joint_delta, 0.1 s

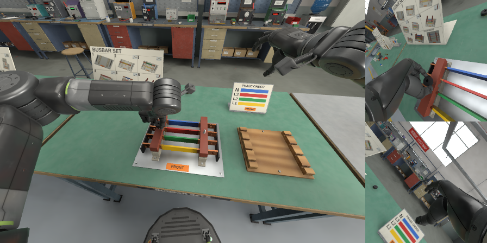R joints 111 74 -78 123 -129 59 -138, 527 -300 321, 63 -10 -77, 76 24 60, 79, tips 15 0 125, 24 94 125, 7 94 125, -10 40 66, -22 39 59. L joints 104 20 -93 112 68 -110 126, 452 70 109, 0 0 -100, -77 -63 0, 14, tips 15 -27 124, 16 -68 125, 7 -45 65, -10 -42 58, -22 -41 52. Torso joints 243. Base. Camera 118 -7 481, 68 -4 -74, -6 -100 0

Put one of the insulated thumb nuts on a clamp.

R499500499500499499501501t500500500i500500500m500500500r500500500l500500500 L506499481500502517508486t500495499i501506499m500500500r500500499l500500500 B500500500
